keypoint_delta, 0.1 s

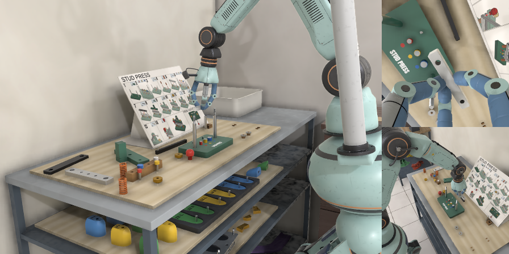R 37 284 1405, -15 99 4, 2 -4 100, 6, tips 0 -7 145, 17 10 146, -6 2 145. Base. Camera 441, -1 25 97, 100 3 0

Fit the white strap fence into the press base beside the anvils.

R493536469494499504495500492t500513492i480488489m518490487
